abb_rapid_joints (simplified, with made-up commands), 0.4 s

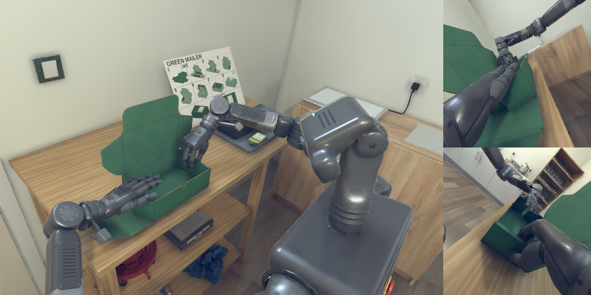R joints 94 39 -78 71 132 -74 -69, 558 -117 907, -3 28 -96, -10 95 28, 6, tips 16 35 123, 23 56 124, 5 56 123, -10 45 57, -22 42 51. L joints 64 43 -46 84 123 -69 -57, 523 117 883, -7 -55 -83, -13 83 -54, 29, tips 55 -104 75, 26 -143 97, 5 -153 103, -17 -145 97, -40 -123 85. Torso joints 182. Base. Camera 10 451 1531, 50 -66 -56, -75 -65 9
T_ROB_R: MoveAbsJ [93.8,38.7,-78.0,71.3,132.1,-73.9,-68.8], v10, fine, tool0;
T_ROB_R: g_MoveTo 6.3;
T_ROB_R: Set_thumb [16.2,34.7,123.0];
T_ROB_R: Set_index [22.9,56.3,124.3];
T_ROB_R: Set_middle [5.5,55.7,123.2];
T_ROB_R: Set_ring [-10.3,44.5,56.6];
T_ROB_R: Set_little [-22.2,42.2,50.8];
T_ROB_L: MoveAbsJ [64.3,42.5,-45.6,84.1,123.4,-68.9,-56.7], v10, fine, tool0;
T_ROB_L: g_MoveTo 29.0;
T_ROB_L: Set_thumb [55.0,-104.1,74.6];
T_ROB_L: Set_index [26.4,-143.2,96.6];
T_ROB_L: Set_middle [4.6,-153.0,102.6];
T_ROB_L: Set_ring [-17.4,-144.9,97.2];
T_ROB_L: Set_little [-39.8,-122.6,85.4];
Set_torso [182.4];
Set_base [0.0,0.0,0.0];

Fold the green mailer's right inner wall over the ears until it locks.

T_ROB_R: MoveAbsJ [92.1,38.1,-78.6,70.1,132.2,-73.9,-69.1], v40, fine, tool0;
T_ROB_R: g_MoveTo 0.3;
T_ROB_R: Set_thumb [16.0,43.5,120.4];
T_ROB_R: Set_index [22.3,54.8,123.0];
T_ROB_R: Set_middle [5.5,55.3,123.0];
T_ROB_R: Set_ring [-10.2,42.8,56.4];
T_ROB_R: Set_little [-21.9,42.2,50.9];
T_ROB_L: MoveAbsJ [65.6,42.9,-45.1,84.4,123.6,-69.7,-55.2], v30, fine, tool0;
T_ROB_L: g_MoveTo 30.1;
T_ROB_L: Set_thumb [57.1,-103.0,74.7];
T_ROB_L: Set_middle [4.7,-153.1,102.4];
T_ROB_L: Set_ring [-17.3,-144.4,97.1];
T_ROB_L: Set_little [-40.5,-122.3,85.7];
Set_torso [181.4];
Set_base [-0.1,0.0,0.0];
